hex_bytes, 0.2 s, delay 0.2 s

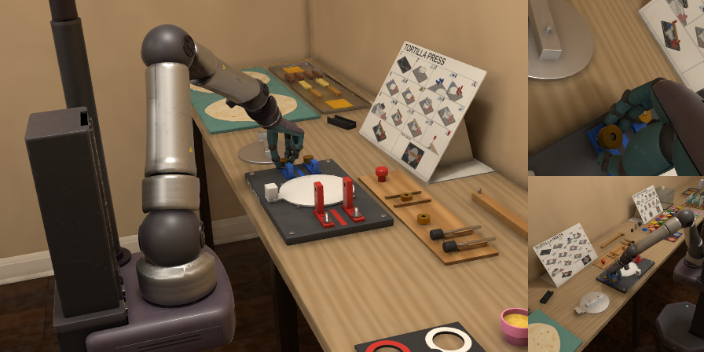R 8 634 1608, -1 100 -1, 68 1 73, 27, tips 14 25 125, 24 67 125, 6 67 125, -10 40 62, -21 39 56. Base. Camera 682, -3 39 92, 100 7 0

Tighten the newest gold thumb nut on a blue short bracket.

7FE7FB7FE7EE7EC87BEF08128A87C67F87CA7DA8007D67D98027FF7E17FD7FF7E3800800800
